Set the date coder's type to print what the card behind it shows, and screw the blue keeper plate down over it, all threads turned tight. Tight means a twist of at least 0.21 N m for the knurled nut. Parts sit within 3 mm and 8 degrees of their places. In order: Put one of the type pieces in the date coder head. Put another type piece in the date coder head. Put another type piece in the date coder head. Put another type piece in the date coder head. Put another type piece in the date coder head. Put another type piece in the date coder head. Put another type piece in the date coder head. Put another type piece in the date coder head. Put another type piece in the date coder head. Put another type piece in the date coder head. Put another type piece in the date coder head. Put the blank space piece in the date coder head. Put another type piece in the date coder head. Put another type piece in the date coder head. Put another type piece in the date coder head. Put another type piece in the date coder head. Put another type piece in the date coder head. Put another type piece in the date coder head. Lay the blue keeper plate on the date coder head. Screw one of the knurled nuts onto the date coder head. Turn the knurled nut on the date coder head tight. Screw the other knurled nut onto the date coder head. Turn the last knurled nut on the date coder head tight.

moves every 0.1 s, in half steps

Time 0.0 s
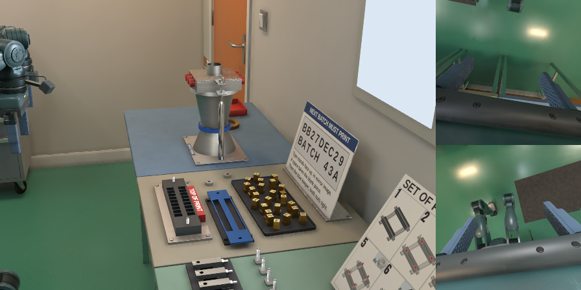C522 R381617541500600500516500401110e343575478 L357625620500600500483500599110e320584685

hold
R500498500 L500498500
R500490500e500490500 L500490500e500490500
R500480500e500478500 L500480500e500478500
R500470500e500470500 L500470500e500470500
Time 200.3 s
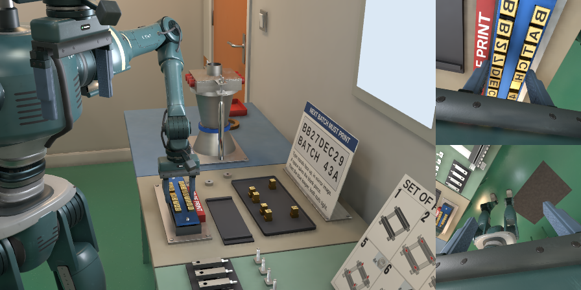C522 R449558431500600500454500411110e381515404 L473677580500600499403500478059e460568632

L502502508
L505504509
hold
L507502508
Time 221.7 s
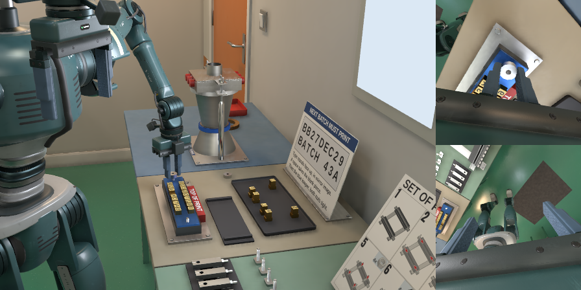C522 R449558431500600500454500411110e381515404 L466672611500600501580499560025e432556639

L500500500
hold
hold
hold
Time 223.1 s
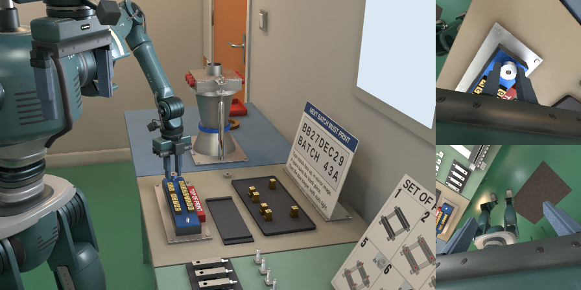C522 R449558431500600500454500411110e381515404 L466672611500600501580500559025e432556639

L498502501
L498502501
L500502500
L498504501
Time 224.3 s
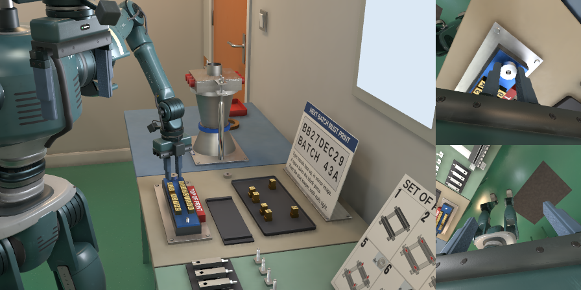C522 R449558431500600500454500411110e381515404 L466673611500600501580500559025e432557639

hold
hold
L502502499500500500500
L501502497
L499502498
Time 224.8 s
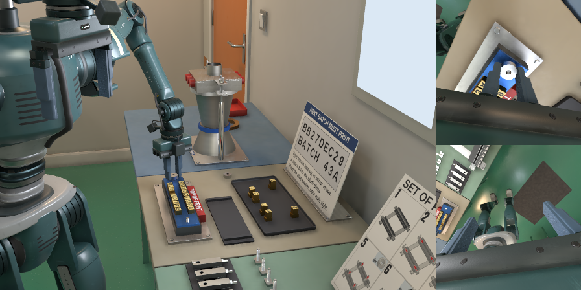C522 R449558431500600500454500411110e381515404 L466673611500600500580500560025e432557639

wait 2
L497502499
L498502501
L499502503
L501502502
hold
L503502501
hold
L504502500
L505502497
hold
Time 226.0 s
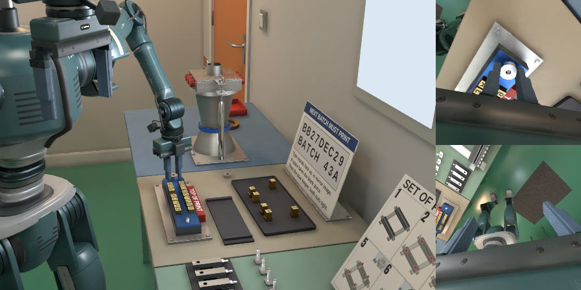C522 R449558431500600500454500411110e381515404 L466673611500600500580500560025e432557639

L504502495
hold
L503502494
L500502493
L500500500500500500500
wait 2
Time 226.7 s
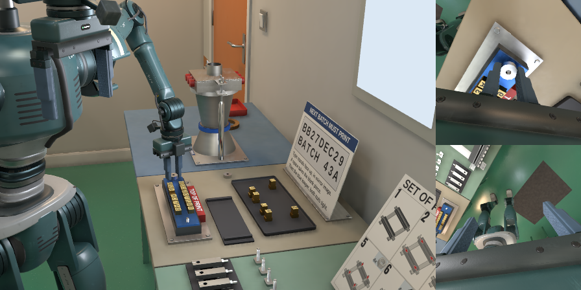C522 R449558431500600500454500411110e381515404 L466673611500600500580500560025e432557639

hold
hold
L502500499500504500500
L502500499500528500500
L500500500500556500500
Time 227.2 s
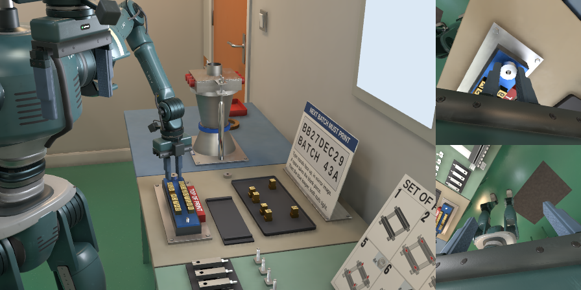C522 R449558431500600500454500411110e381515404 L466673611500600500582500557025e433556638

L500500500500582500500
L502500499500598500500
L502500499500606500500
L503500501500608500500
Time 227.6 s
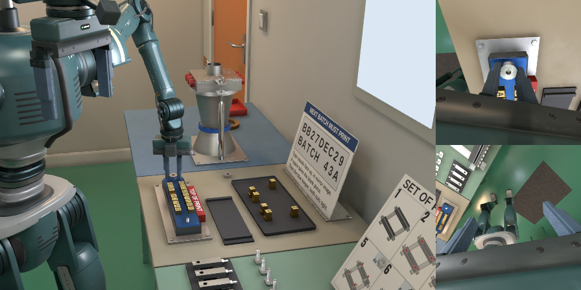C522 R449558431500600500454500411110e381515404 L466673611500600500599500484025e439553637

L503500501500608500500
L503500501500610500500
L503500501500608500500
L503500501500608500500
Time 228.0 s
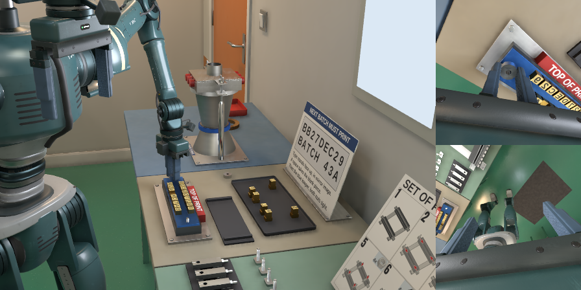C522 R449558431500600500454500411110e381515404 L466673611500600500555500416025e445550635

L503500501503608501500
L504500500502608499500
L504500500500610500500
L504500500500610500500
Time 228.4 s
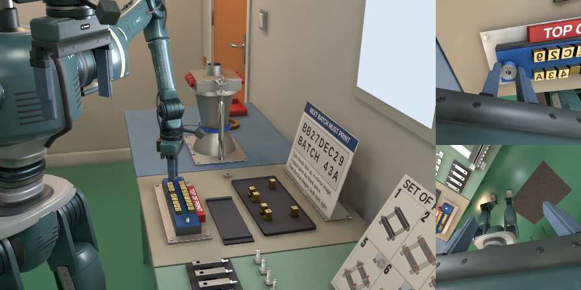C522 R449558431500600500454500411110e381515404 L466673611500600500475500403025e450548633

L504500500502608499500
L504500500502608499500
L504500500500608500500
L504500500500610500500
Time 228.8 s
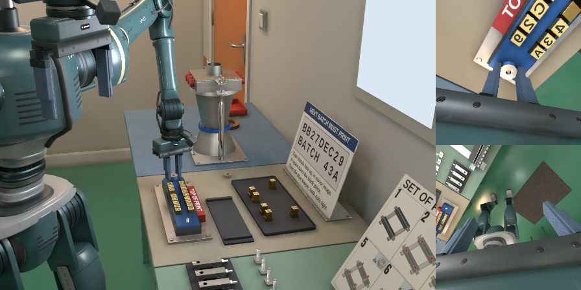C522 R449558431500600500454500411110e381515404 L466674611500600500412500452025e456546631

L504500500502608499500
L503500498502606499500
L503500498500610500500
L503500498500610500500
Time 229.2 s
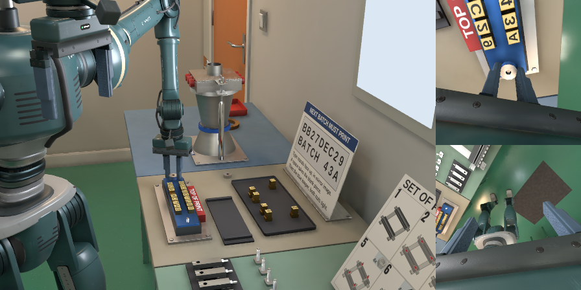C522 R449558431500600500454500411110e381515404 L466674611500600500403500522025e461545628

L503500498500608500500
L503502498500608500500e509500495
L503502498500608500500e500502500
L503502498500610500500e501500502
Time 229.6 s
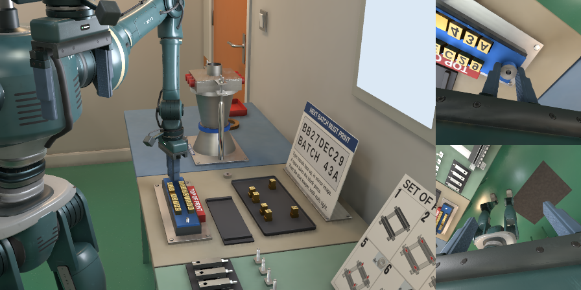C522 R449558431500600500454500411110e381516404 L466674611500600500451500587025e463545626

L503502498502608499500e501502502
L503502498502606499500e500504500
L504500500501590502500e500500500
L504500500501568502500
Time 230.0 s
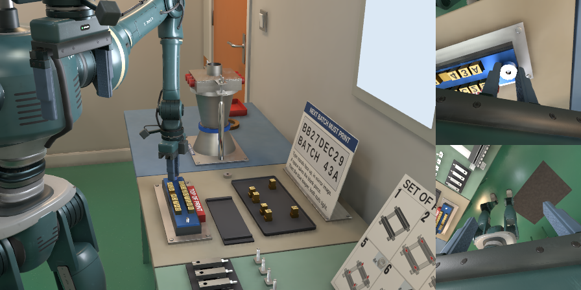C522 R449558431500600500454500411110e381515404 L466674611499600500535501594025e463545626

L504500500502538499500
hold
hold
L500500500500500500500
hold
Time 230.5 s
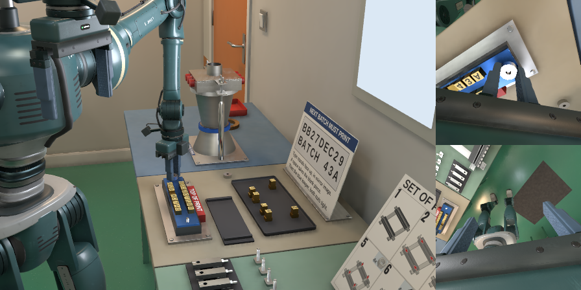C522 R449558431500600500454500411110e381515403 L466674611499600500551501586025e464545626

hold
hold
L503500501502470499510
L504502500501436497509
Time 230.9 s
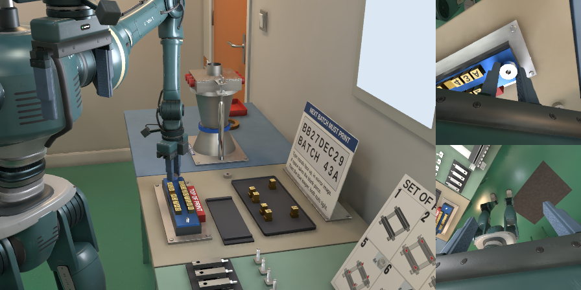C522 R449558431500600500454500411110e381515403 L466674611500600500537500593032e464545626

L503502501499410498500
L499500503500394500500
L498500501500386500500
L499502498500384500500
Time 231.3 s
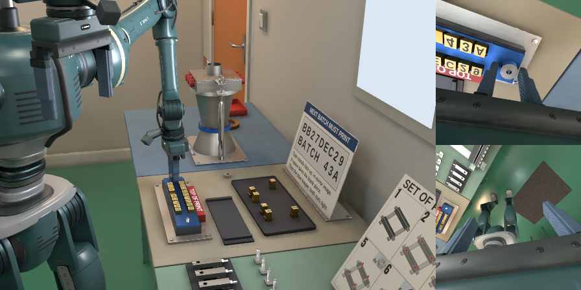C522 R449558431500600500454500411110e381515403 L466674611500600500458500591034e458546630

L500502500500384500500
L500500500500386500500
L500500500499384498500
L498502501499384498500
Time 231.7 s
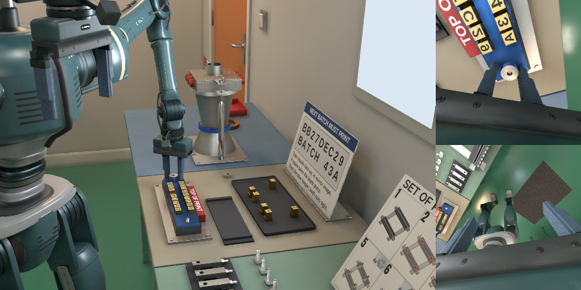C522 R449558431500600500454500411110e381515403 L466674611500600500403500525034e452548633

L498502501500384500500
L500500500500386500500
L500500500500386500500
L500500500500384500500
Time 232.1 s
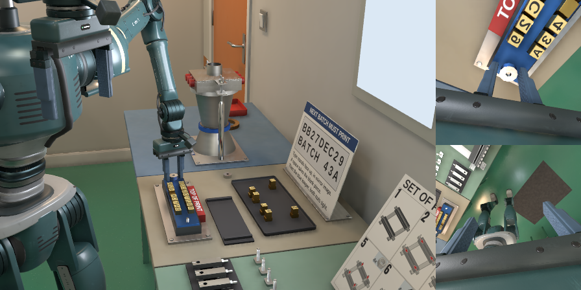C522 R449558431500600500454500411110e381515403 L466674611500600500419500441034e447550635

L500500500500384500500
L500500500500386500500
L500500500500386500500e467516510
L500500500500384500500
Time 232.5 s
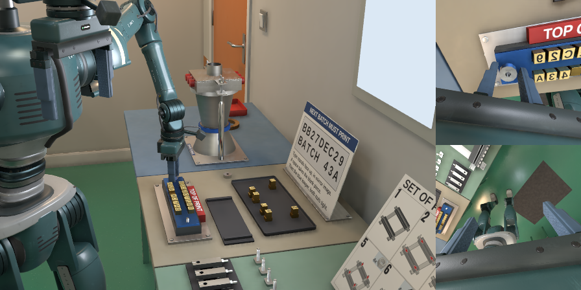C522 R449558431500600500454500411110e381515403 L466674611500600500484500401034e441553637

L500500500500386500500
L498500501500384500500
L500500500502384499500
L499500498502388499500
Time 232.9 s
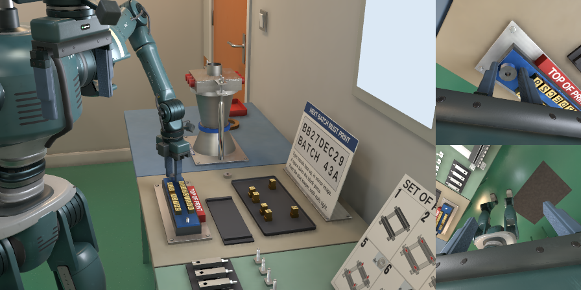C522 R449558431500600500454500411110e381515404 L466674611500600500566500425034e435556638

L499500498500404500500e466522506
L500500500500432500487
L500500500500488500500
L500500500500546500500
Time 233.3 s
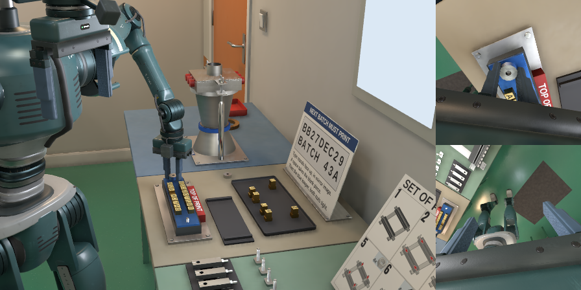C522 R449558431500600500454500411110e381515404 L466674611500600500592500462026e430559639

L503500501500584500500
L503500501500604500500
L503500501500614500492
L503500501500614500500
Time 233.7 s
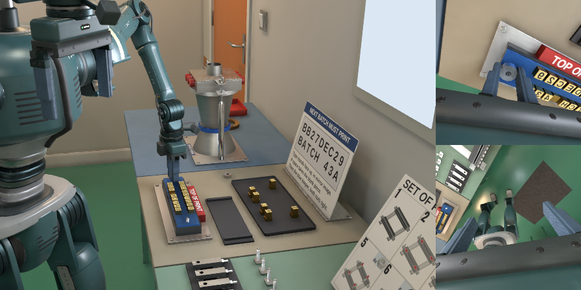C522 R449558431500600500454500411110e381515404 L466674611500600500532500405025e437555638

L502500499500616500504
L502500499500612500500e522490494
L502500499500614500500
L502500499500614500500
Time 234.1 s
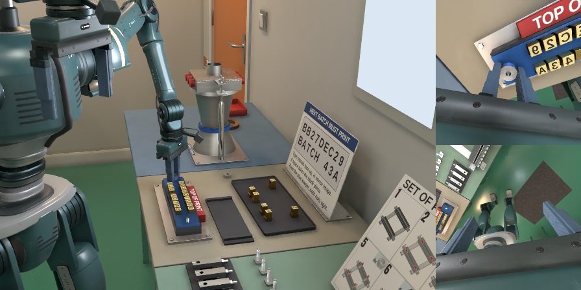C522 R449558431500600500454500411110e381515403 L466674611500600500448500414025e443552636

L502500499500614500500
L503500501500614500500
L503500501501614502500
L503500501501614502500
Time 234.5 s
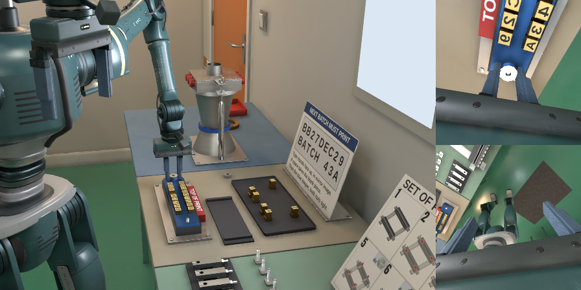C522 R449558431500600500454500411110e381515403 L466675611500600500403500474025e449550634

L503500501500614500500
L503500501500614500500
L503500501500616500500
L504500500500614500500
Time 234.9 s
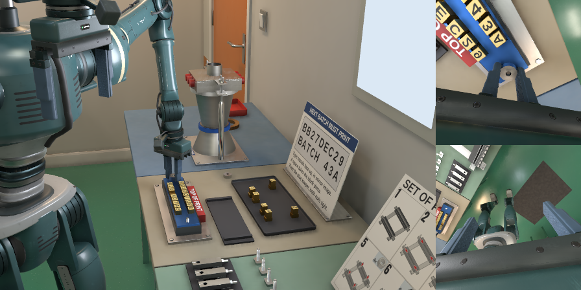C522 R449558431500600500454500411110e381515403 L466675611500600500425500566025e454548632

L504500500500614500500
L504500500500614500500
L504500500502614499500
L504500500502616499500
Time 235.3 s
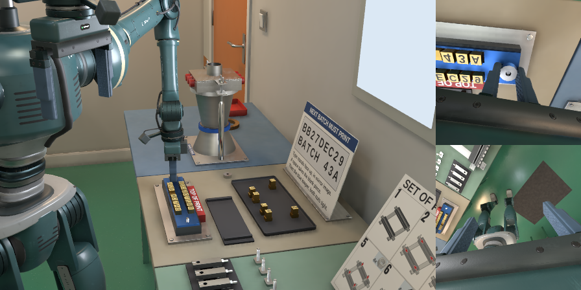C522 R449558431500600500454500411110e381515403 L465675611500600500502500600025e460546629

L504500500502614499500
L504500500502614499500e517498490
L504500500503614501500e512498493
L504500500502612499500
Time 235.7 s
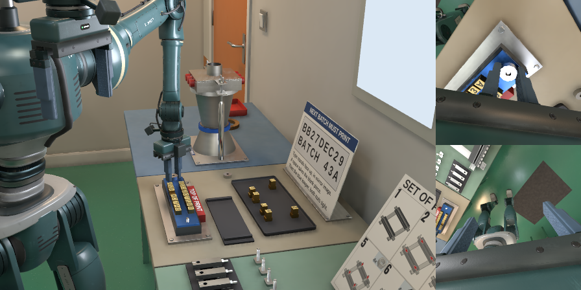C522 R449558431500600500454500411110e381515403 L465675611500600500571500571025e464546626

L504500500502594499500
L506500499502572499500
L506500499500542500500
hold
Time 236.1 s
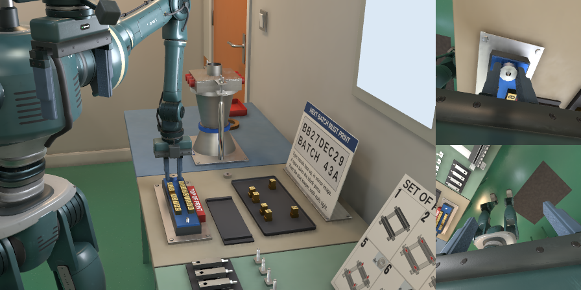C522 R449558431500600500454500411110e381515403 L465675611499600500597501523025e468545624

hold
L500500500500500500500
hold
hold
hold
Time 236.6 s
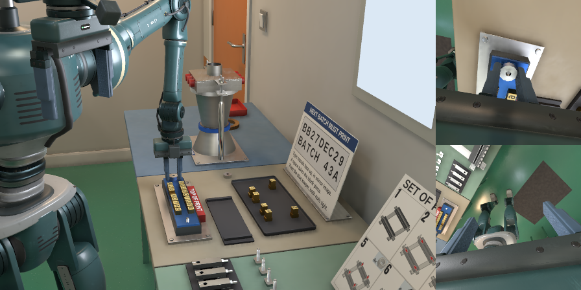C522 R449558431500600500454500411110e381515403 L465675611499600500598501522025e468545624

L504500500499470498510
L504500500501440497509
L503500501500414500500
L500500500500398500500
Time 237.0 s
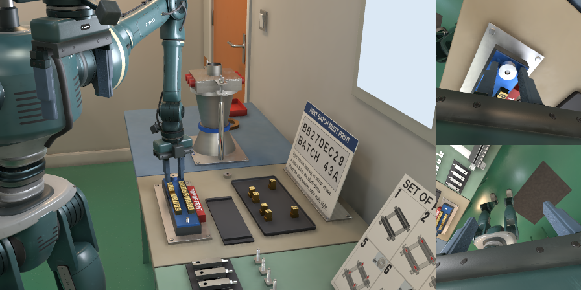C522 R449558431500600500454500411110e381515403 L466675611500600500581500559034e465546626

L498500501500394500500
L497498499500390500500
L498498501500390500500
L500500500499392498500
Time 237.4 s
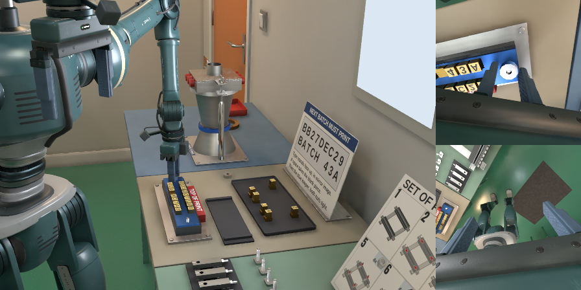C522 R449558431500600500454500411110e381515403 L466674611500600500511500599034e459547629

L501500502500392500500
L500500500500392500500
L498500501500392500500
L499500498499390498500
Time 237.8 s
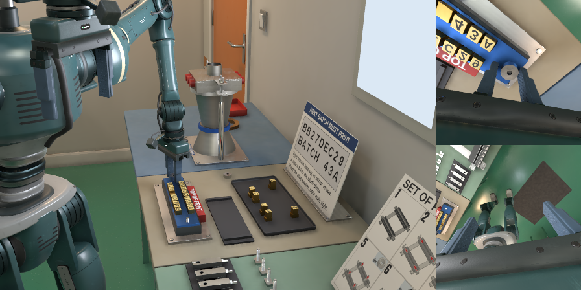C522 R449558431500600500454500411110e381515403 L466674611500600500433500574034e454548632

L500500500499392498500
L500500500500390500500
L501500502500390500500
L500500500499392498500
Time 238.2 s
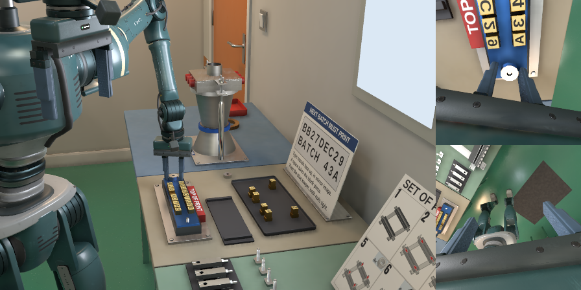C522 R449558431500600500454500411110e381515403 L466674611500600500400500500034e449550634

L498500501500392500500
L498500501500390500500
L500500500500388500500e469512511
L500500500500390500500
